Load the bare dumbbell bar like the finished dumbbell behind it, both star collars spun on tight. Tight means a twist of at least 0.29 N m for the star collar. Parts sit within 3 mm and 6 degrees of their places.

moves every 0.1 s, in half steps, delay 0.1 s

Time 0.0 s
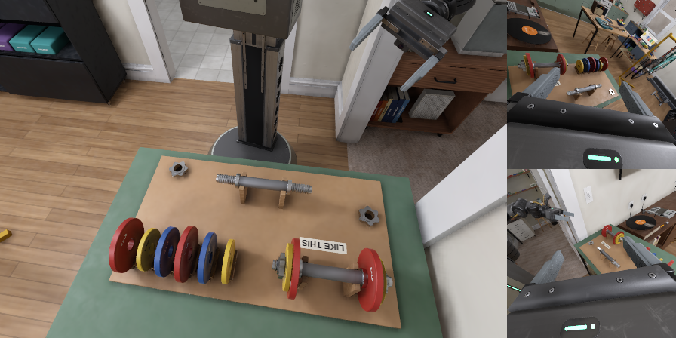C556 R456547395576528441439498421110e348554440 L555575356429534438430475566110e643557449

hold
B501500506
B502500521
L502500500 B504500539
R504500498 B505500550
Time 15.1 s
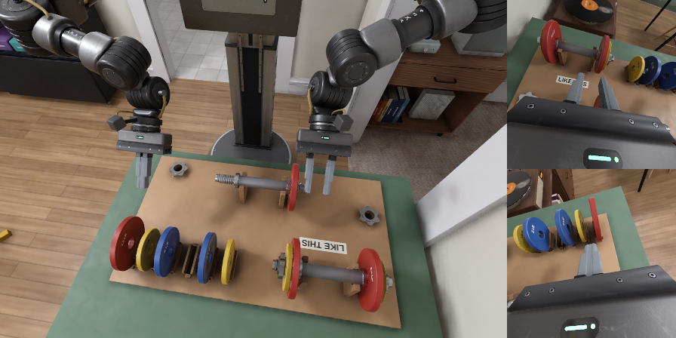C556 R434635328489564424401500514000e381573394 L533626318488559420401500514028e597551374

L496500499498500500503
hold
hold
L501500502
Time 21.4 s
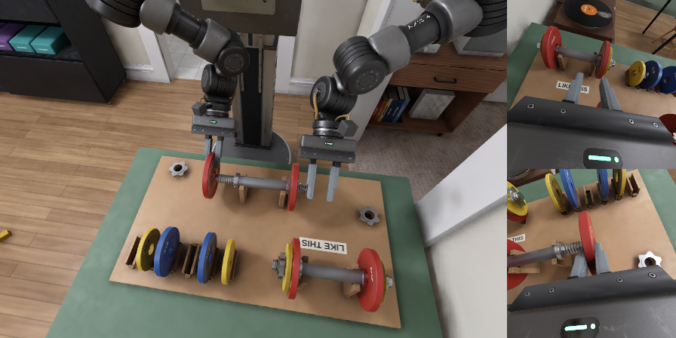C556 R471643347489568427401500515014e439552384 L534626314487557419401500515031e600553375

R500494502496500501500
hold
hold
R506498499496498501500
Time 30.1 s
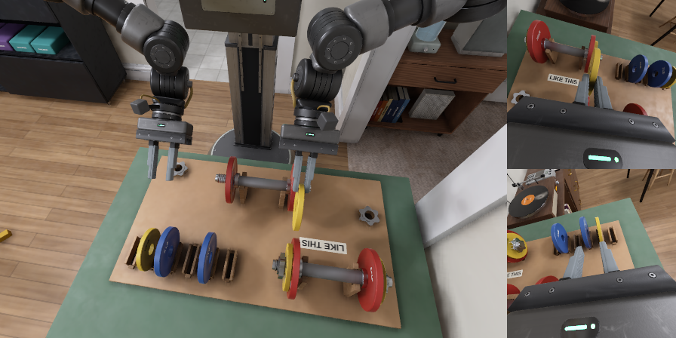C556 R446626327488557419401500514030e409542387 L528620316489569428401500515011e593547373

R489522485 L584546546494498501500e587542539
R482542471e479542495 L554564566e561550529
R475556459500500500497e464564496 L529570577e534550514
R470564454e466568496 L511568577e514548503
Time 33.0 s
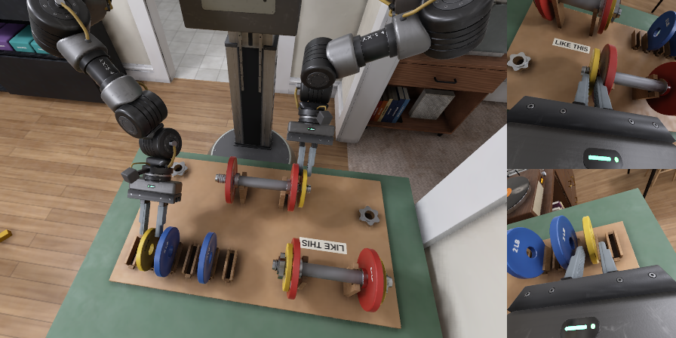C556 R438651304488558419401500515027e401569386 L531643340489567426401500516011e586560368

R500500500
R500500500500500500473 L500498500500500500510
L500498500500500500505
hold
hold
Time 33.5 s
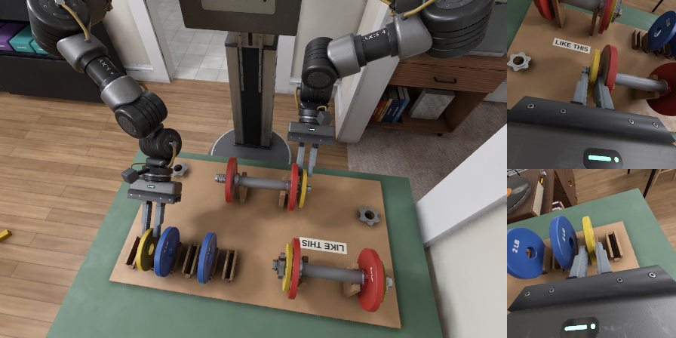C556 R438651304488558419401500515011e401569386 L531642340489567427401500515016e586559368

hold
hold
R500496502 L500498502
R500482502 L499484504
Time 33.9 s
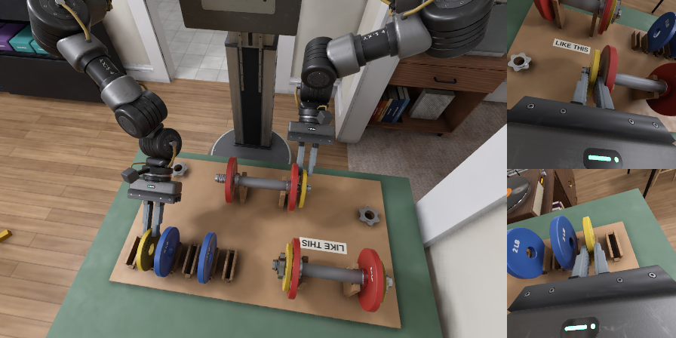C556 R438651304488558419401500515011e401569386 L531642340489567426401500515016e586559368

R501464506 L499464504
R505444515 L506444501502500500500
R508434535496500501500 L517438496506500499500
R516446563 L547464476515498499500
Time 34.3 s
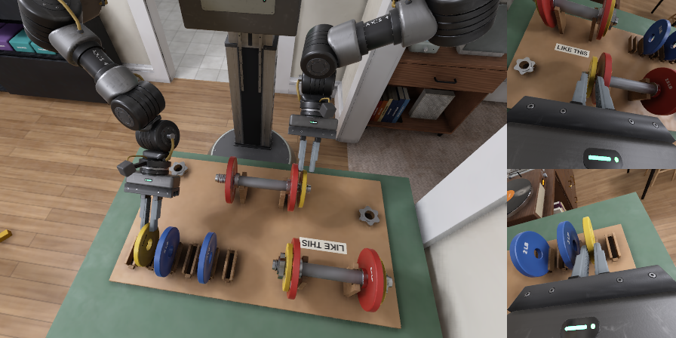C556 R438643308488558420401500515011e399564386 L532633340489568428401500515016e588551370

R525462586e491480504 L572498455523498499500e624508560
R536480601500498500500e507490497 L590522441531498499500
R546484601502498500500e530498493 L590528441533500498510
R557492598504500499500e573492480 L584532450536498496500
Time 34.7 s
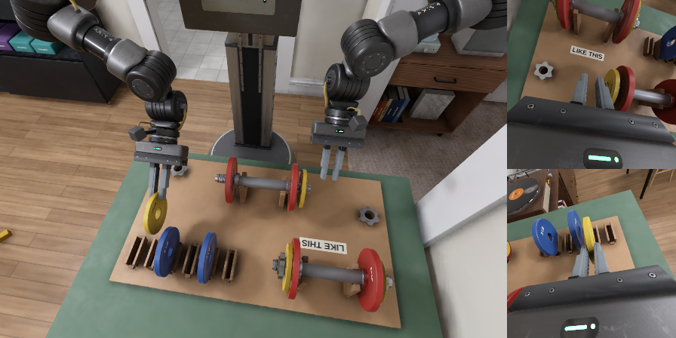C556 R443638324488559420401500514011e398561387 L546635331491579440401499514016e606552379

R571498593507500497500e614468478 L577534463538498495522
R581506585509500498500e643446485 L569540477540498495500
R585510574510500500500e651438497 L564542489540498495522
R577512557508500500500e640452506 L559542495540498495500
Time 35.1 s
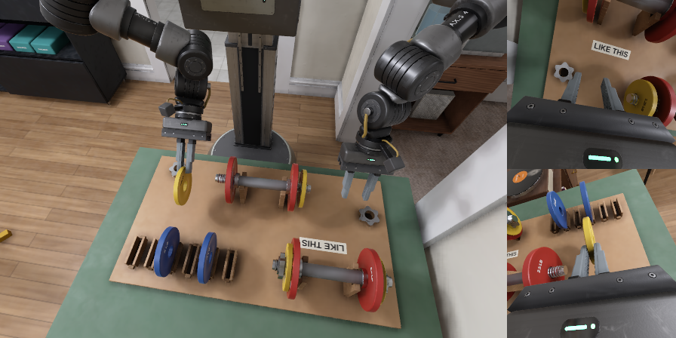C556 R459639344489565425401500514011e424553384 L562644324495594467401499512051e610554382

R562514541506500499500e606472511 L552538498538498495512
R545516525e574500507 L548536499536498494500
R532514512e546512505 L542532498534498494505
R519508505 L533524498528498496500
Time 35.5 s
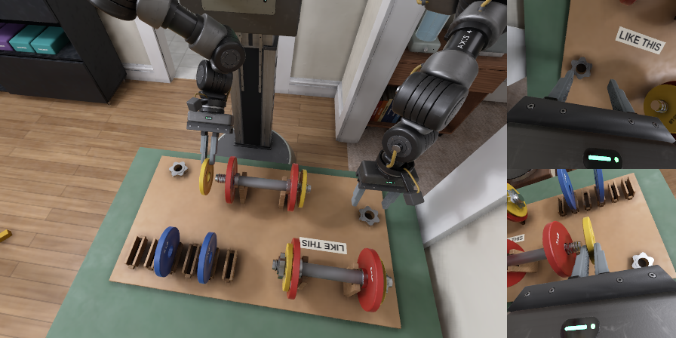C556 R469642349489567427401500515011e438550385 L571650323498599489401499511068e605556378

L523516499517500496500
L512506501507500497500
L503502503502500499500
hold
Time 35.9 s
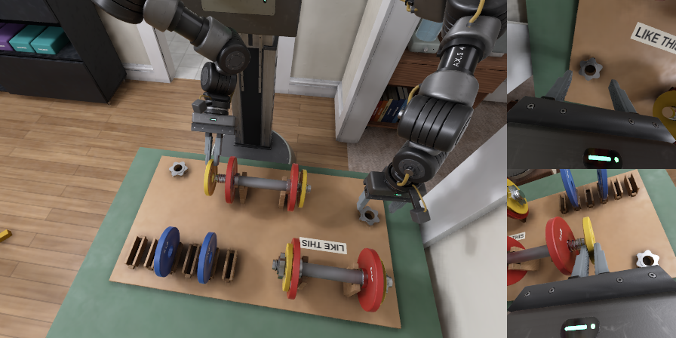C556 R471643349490567427401500514011e441551385 L575653323500600500401500510068e598558374

hold
R500496500498500501500
L500498500
hold
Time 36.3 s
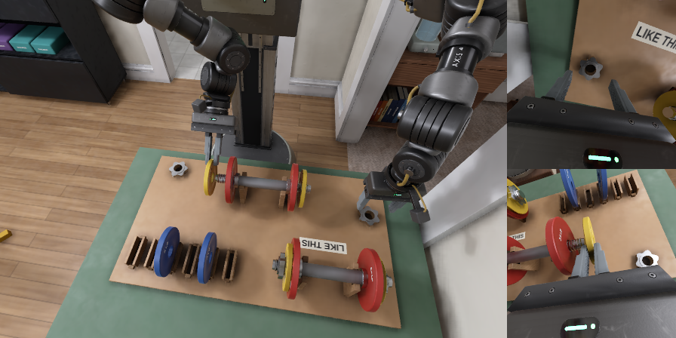C556 R471643349489567427401500514011e441551385 L575654323500600500401500510068e598558374

R506496501
R515496497496500499500
R524498495
R530498497
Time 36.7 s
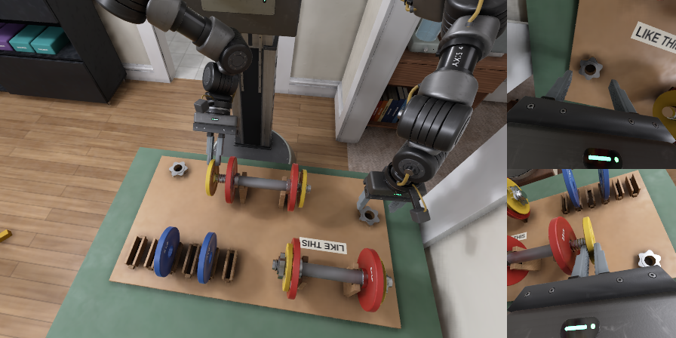C556 R473643349489567426401500514011e443552385 L575653323500600500401500510068e598558374

R531496497
R540496497
R526496496
R513496499
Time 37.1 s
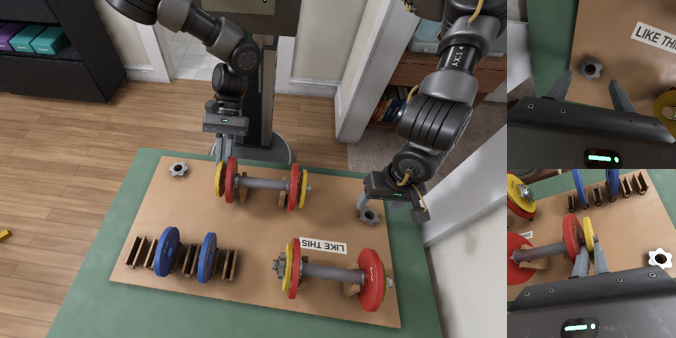C556 R479643348489567426401500514011e447552386 L575653323500600500401500510068e598558374

hold
hold
hold
R500500500500500500510
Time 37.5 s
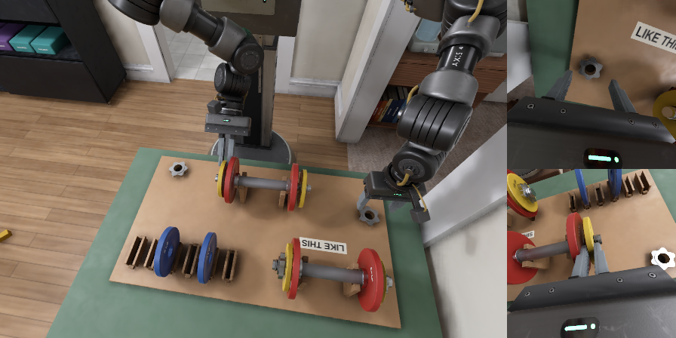C556 R480643348490567426401500514011e448553386 L575653323500600500401500510068e598558374

R500500500500500500505
hold
hold
R502500499
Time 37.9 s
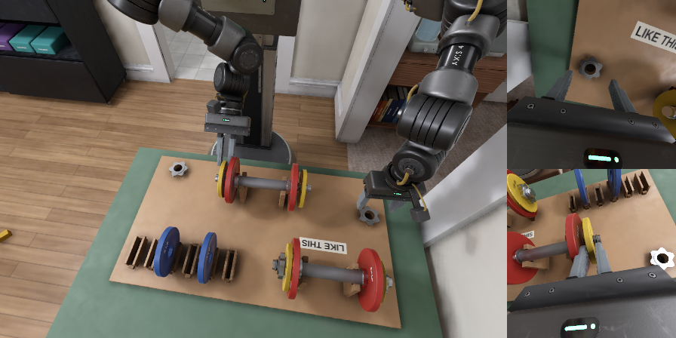C556 R479643348489567426401500514016e448553386 L575653323500600500401500510068e598558374

R502486500
R501468502e503470505
R497446505e505434514
R492436506503496503500e494420517
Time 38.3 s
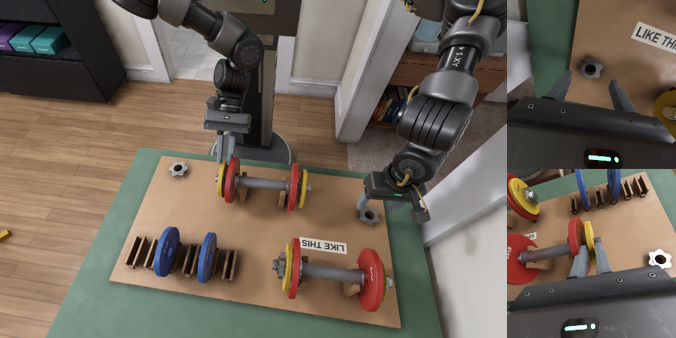C556 R480639348489567426401500515016e448550386 L575653323500600500401500510068e598558374

R472458506513490507500e455440506
R451490501520484511500
R433514495525480514500e396496486
R432522494527476515503e394506489
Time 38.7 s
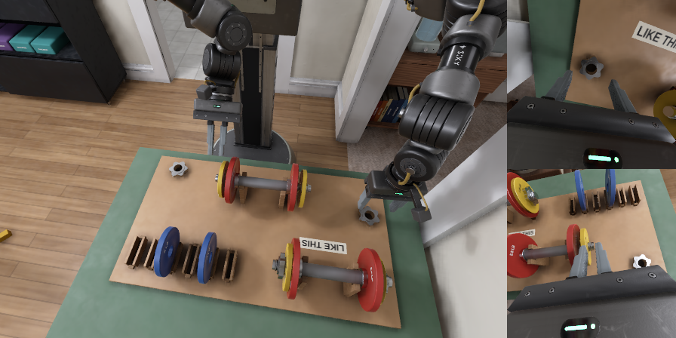C556 R473632349491573432400493506016e441538388 L576653323500600500401500510068e598558374

R436526499528476513500
R443524505528478513509
R448526510528478511500
R452526513529478507509
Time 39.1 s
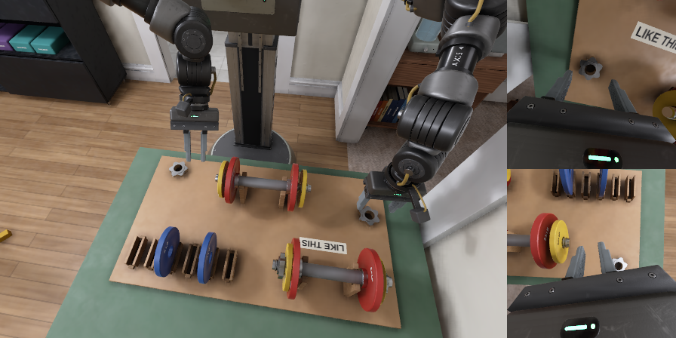C556 R459638349493585448402484486025e417540387 L576653323500600500401500510068e598558374

R455530518530478505500
R458532521532478503511
R465532525533478502500
R467530525533480502510
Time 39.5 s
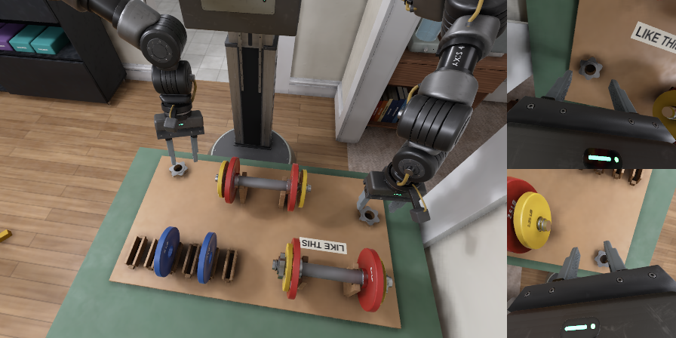C556 R452644352497593464406486470045e407542387 L575653323500600500401500510068e598558374

R469532528533480502500
R469532528531480501510
R469528526529482501500
R472524522527484500503
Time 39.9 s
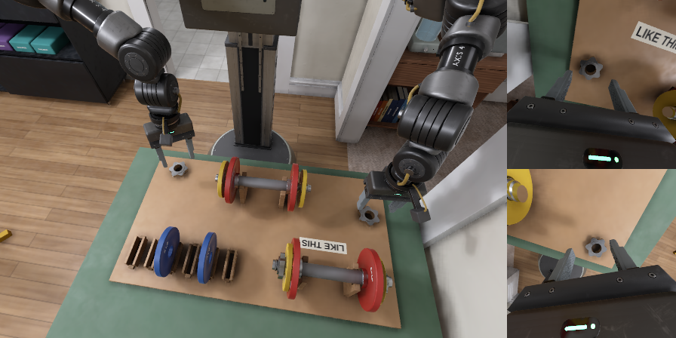C556 R445651358500599488412494453065e399546388 L575653323500600500401500510068e598558374

R479520520522488501500
R487514513516492502500
R492506506
R498502501502498500500
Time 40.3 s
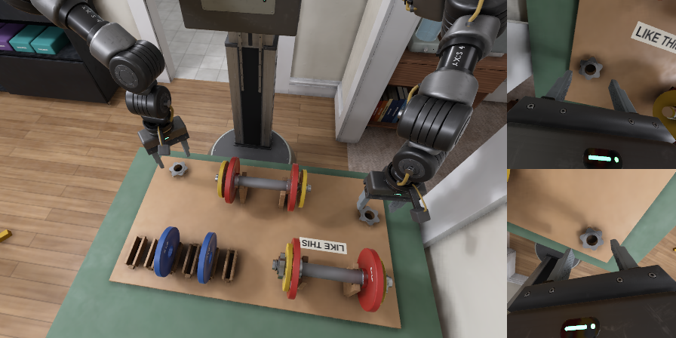C556 R441654361500600500415500447068e399548388 L575653323500600500401500510068e598558374

hold
hold
R500516502e502504499 L502518500
R498534501500500500497 L504536501500500500497
R498548501 L504552501
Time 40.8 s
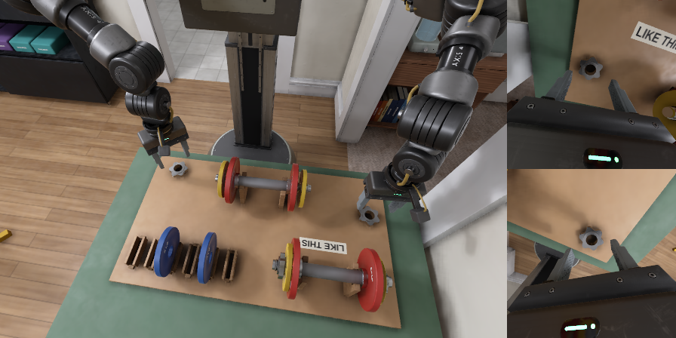C556 R441655361500600499415500447068e399549388 L576654323500600500401500510068e598559374

R500554500500498498500 L502554499
R500550500e497546495 L500550500
R498540501500500500500e490546498 L500540500
R498522501e496532499 L500524500498500500500
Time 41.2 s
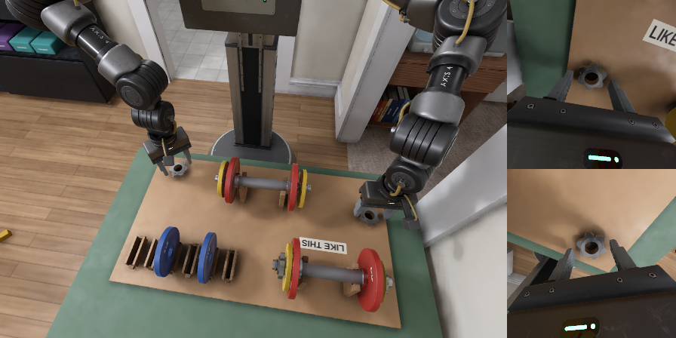C556 R441666361501600500416501446065e399559387 L576666323500600501401500510065e596566372

Re494514501
hold
R500498500500500500460 L500498502500500500460
R500500500500500500460 L500498502500500500460
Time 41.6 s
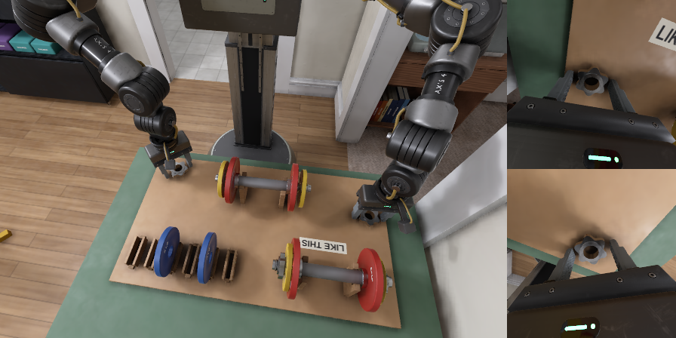C556 R441668361500600500416500446065e399561387 L576668323500600500401500510065e596567372

R500500500500500500460 L500500500500500500460
R500500500500500500460 L500500500500500500460
R500500502500500500460 L500500500500500500490
R500500500500500500490 L500500500500500500490
